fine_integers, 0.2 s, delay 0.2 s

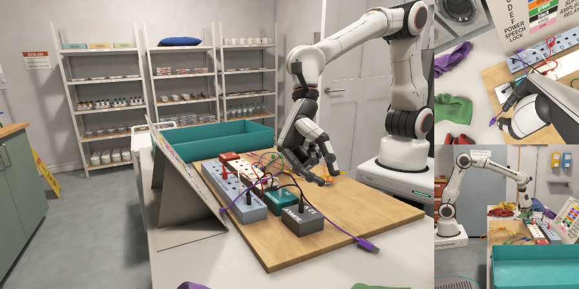R 652 31 149, 2 76 -65, 39 -60 -70, 5, tips 21 47 177, 23 85 178, 8 62 106, -14 57 94, -30 55 85. Base. Camera 1134 312 388, -53 -80 -29, -82 57 -6
65171,3144,14939,-22386,-4490,-2350,547,2112,4693,17663,2255,8537,17837,836,6204,10601,-1394,5711,9412,-3004,5541,8465,0,0,0

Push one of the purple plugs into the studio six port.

64763,6601,13990,-22726,-10281,-1098,618,2134,4631,17669,2223,8625,17852,829,6184,10590,-1401,5713,9420,-3043,5539,8483,0,-7,-2
